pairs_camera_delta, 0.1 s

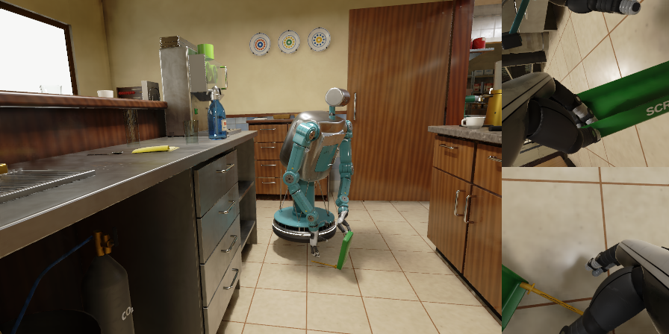R 457 523 1885, 61 67 42, -57 75 -35, 96, tips 16 -12 123, 21 104 125, 5 106 126. L 613 413 1817, 50 77 -39, 80 -26 53, 0, tips 15 -40 124, 22 -53 126, 3 -53 125. Base. Camera 1026, -4 -98 -18

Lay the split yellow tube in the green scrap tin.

R: position x=+0 y=+4 z=+2 rotation rx=+0.0 ry=+0.2 rz=+0.1 thumb thumb_x=+0 thumb_y=+0 thumb_z=+0 index index_x=+0 index_y=+1 index_z=+0 middle middle_x=+0 middle_y=+0 middle_z=+0 | L: position x=-6 y=-2 z=-3 rotation rx=+0.1 ry=+1.4 rz=+0.8 thumb thumb_x=+1 thumb_y=-14 thumb_z=-5 index index_x=-1 index_y=+9 index_z=-3 middle middle_x=+1 middle_y=+7 middle_z=-3 | base forward=+0 left=+0 turn_left=+0.0
